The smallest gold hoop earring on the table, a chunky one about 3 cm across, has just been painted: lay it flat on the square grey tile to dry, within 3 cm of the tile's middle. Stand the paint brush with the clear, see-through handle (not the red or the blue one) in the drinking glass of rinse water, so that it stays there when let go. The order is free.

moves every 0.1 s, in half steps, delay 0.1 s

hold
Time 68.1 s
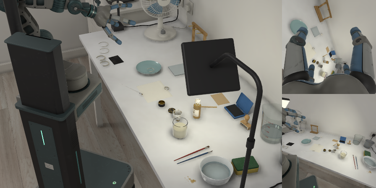C536 R477716690583550524547459422160t500407658i593500658m500593658r407500658e354667657

Ri503500499r497500499
Ri511500495r489500495
Ri518500490r482500490
Ri521500487r479500487
hold
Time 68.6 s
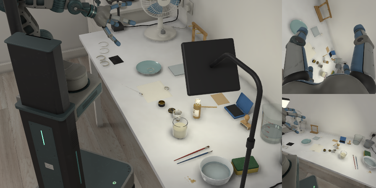C536 R477716690583550524547459422160t500407658i605500652m500593658r395500652e354667657

Ri513500491r487500491
Ri508500494r492500494
Ri507500494r493500494
Rt500501500m500499500
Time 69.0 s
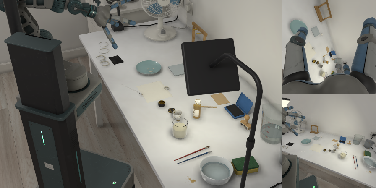C536 R477716690583550524547459422160t500407658i621500641m500593658r379500641e354667657

R500504500497498501500t500512500m500488500
R503508499495498502500e509494491
R503518499489494504500t500511500m500489500e519488482
R505530498482490505500t500510499m500490499e526486486
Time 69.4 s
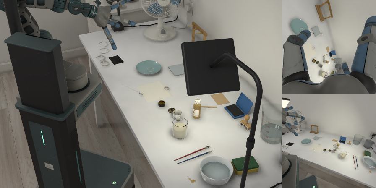C536 R477717690582551524549457424146t500418658i623500639m500583658r377500639e355666656

R506540496477486507500t500511500m500489500
R507546499472484509500t500511500m500489500e530490516
R505550498471480511500t500512500m500489500e528494535
R505552498471478511500t500511500m500489500e529496542
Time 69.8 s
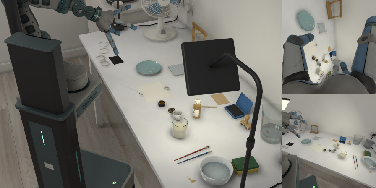C536 R478726690577560523559447439122t500430658i624500639m500571658r376500639e361664656

R504550497473478510500t500511500m500489500e529496542
R502550496473478510500t500512500m500489500e532494535
R500550496474476512500t500512500m500489500e536494532
R499550497476474513500t500512499m500489500e537496529
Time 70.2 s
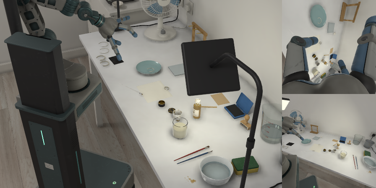C536 R478737689568570521572442462095t500445658i624500639m500559658r376500639e368662664

R499548497477474511500t500512488m500488498e538496527
R496548498480472510500t500512479m500488489e541496521
R495546497482470511500t500513473m500488482e542496519
R493546497482470511500t500511480m500486472e543496518
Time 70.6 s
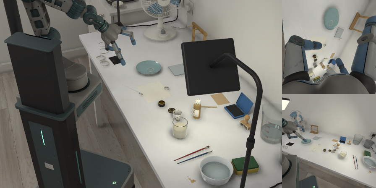C536 R477747689559578521581443484068t500459647i624500639m500546655r376500639e376662670

R494544499482470509500t500511489m500488478e543496518
R491544500484468510500t500510497m500489486e544498514
R491542500487468509500t500510499m500490494e545498512
R491540500489468510500t500505500m500493498e548498511
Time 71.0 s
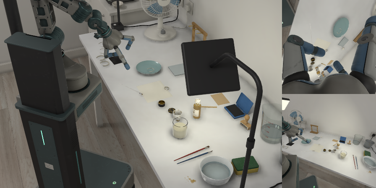C536 R475758688546585524585450514036t500475628i624500639m500530629r376500639e385661673

R489542499490468511500t500504500m500494499e551500504
R491544500490470511500m500495500
R492550498489476515500t500501500m500498500
R494558499485484517500t500502499m500498499
